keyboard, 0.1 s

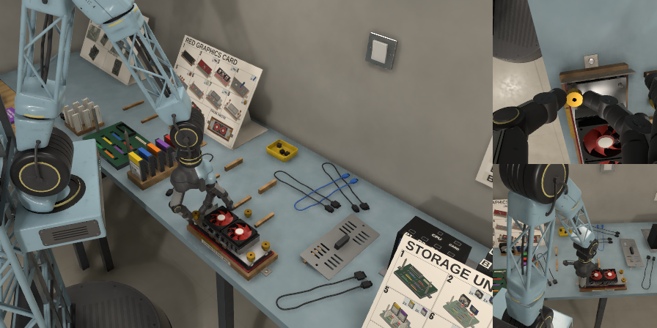R -139 909 970, 1 100 1, 85 -1 53, 18, tips 0 -22 176, 30 96 176, 0 19 178, -30 95 176. Base. Camera 983, 0 61 79, 100 0 0

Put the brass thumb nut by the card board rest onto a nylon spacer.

> r4 middle 0 1 0
